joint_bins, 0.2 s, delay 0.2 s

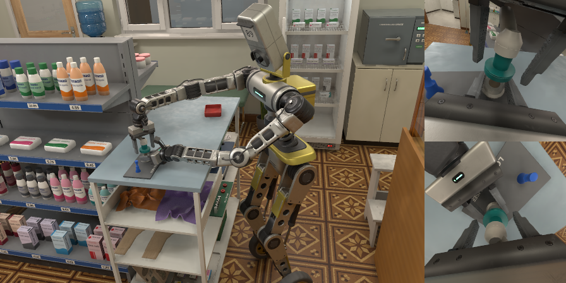R joints 83 14 -77 37 -103 91 -87, 616 -179 953, 0 0 -100, 94 34 0, 76. L joints 46 -10 -47 49 -124 19 -32, 616 -179 911, 60 -74 -30, -77 -63 0, 43. Torso joints 439. Base. Camera 759 1317 1751, -27 -84 -47, -94 33 -5

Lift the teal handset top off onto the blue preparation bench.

124 127 141 128 116 132 209 175 128 128 128 128 128 128 128 77 128 128 128 128
